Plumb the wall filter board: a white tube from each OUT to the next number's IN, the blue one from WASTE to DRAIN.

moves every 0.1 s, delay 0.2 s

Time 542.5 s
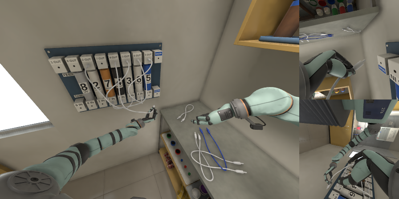C535 R552575322466567565411500453034t513507605i513571606m506536562e629544247 L508614383531432566410456496000t512467604i515453606m504459604e424608301 E520534

L496483521511496500500
L493485522i501516494
L493491518495500498500
L495496512491500497500
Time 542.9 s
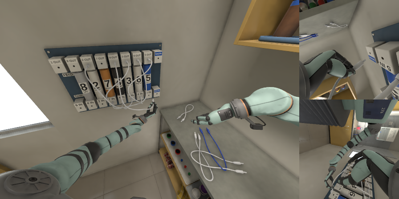C535 R552575322466567565411500453034t513507605i513571606m506536562e628544247 L507608391523419554411460478000t513467604i515454606m504459604e434610303 E520534

L497498506494500498500m500503499
L498498503497500499500
L499498501498500499500t501484494i501514495
Lt501489496i501510496m500501500
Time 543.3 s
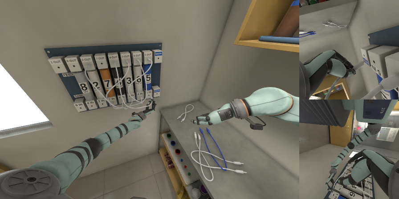C535 R552575322466567565411500453034t513507605i513571606m506536562e629544246 L505607396521424561410461482000t513467605i516454606m504459604e435607306 E520534

Lt500490497i500509497
hold
hold
hold
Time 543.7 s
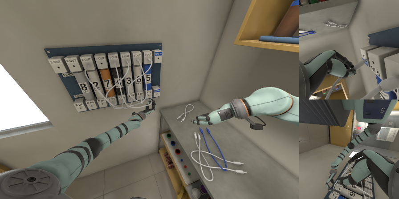C535 R552575322466567565411500453034t513507605i513571606m506536562e628544246 L505607397521425562409461483000t514468605i518454606m504460604e435607306 E520534

Li499510497
L499498499
hold
hold
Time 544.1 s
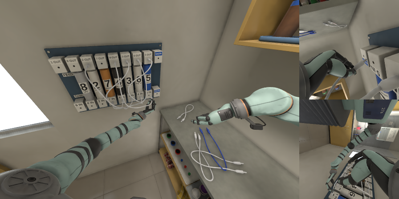C535 R552575322466567565411500453034t513507605i513571606m506536562e628544246 L505607397521425562409461483000t514469605i517454607m504460604e435607306 E520534

L494496500502496501500
L490494500504492501500
L492495499503493501500
L496497498
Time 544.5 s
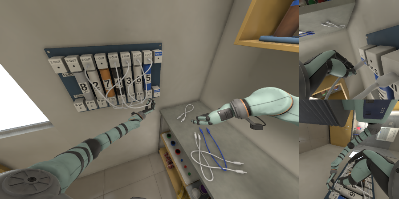C535 R552575322466567565411500453034t513507605i513571606m506536562e628544246 L503606397519424562411461478000t514469605i517455606m504460604e434608306 E520534

L498498499501498500500
Le500499503
L499498499
hold
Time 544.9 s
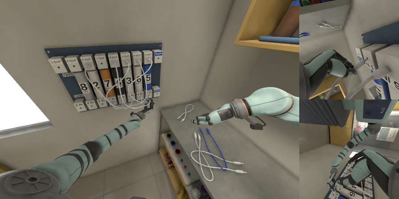C535 R552575322466567565411500453034t513507605i513571606m506536562e629544247 L501605397516422561412461473000t514469605i517455606m504460604e435610304 E520534

hold
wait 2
L501499499
L501499501
L500499503
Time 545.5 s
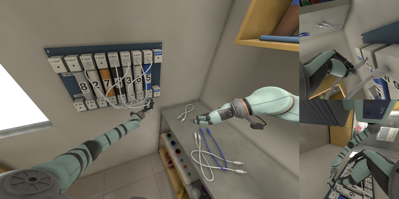C535 R552575322466567565411500453034t513507605i513571606m506536562e629544246 L501605397516422561412461472000t514469605i517455606m504460604e434609304 E520534

L501500503501499500500
L502500503502497501500t500487496i500510497
L505501503504492501500t500486495i500512496m500501499
L508503503505489502500t500484494i499513495m500502499
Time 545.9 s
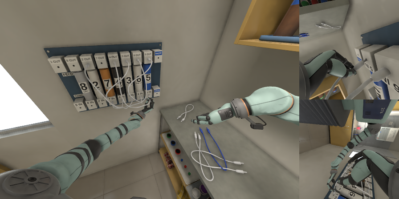C535 R552575322466567565411500453034t513507605i513571606m506536562e628544246 L502605398515422560412461472000t514469605i517455606m504460604e435608305 E520534

L506502502503493501500t500482493i498514494m500503498
L501500501501498500500t499483494i498512495m500502499
L499499501t499488497i499509497m500501500
Lt499488496i499510496
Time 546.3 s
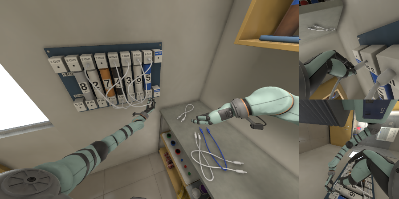C535 R552575322466567565411500453034t513507605i513571606m506536562e628544247 L504606400510419557417461460000t514469605i518455606m503460604e443610305 E520534

Lt500486495i499512496
Lt500484494i498513495m501503499
L499499501500499500500t501478491i497517493m501505497
L498499505501499500500t503464480i496526486m501510494
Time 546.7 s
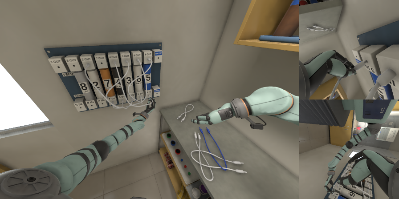C535 R552575322466567566411500453034t513507605i513571606m506536562e628544247 L504607400510419557417461460000t514468605i519455606m503459605e444610305 E520534

L498499508501499500500t507452463i495536476m501515490
L496500510t508451460i494535474m501515489
L494500511m501513491
L494500509500499500500i495535474
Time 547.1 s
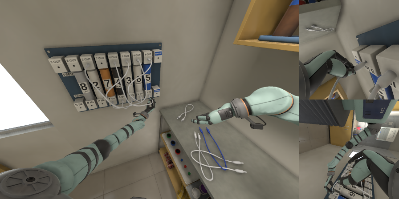C535 R552575322466567566411500453034t513507605i513571606m506536562e628544247 L504607402510418556418461458000t513467605i518457606m504463603e445609307 E520534

L492499510
L492500512
L492500512
L491500512
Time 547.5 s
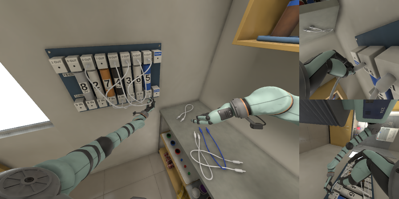C535 R552575323466567566411500454034t513507605i513571606m506536562e628544249 L503607405510418556418461458000t513466604i518457606m504464602e447607310 E520534

L491499512
L491499511
L490500511
hold
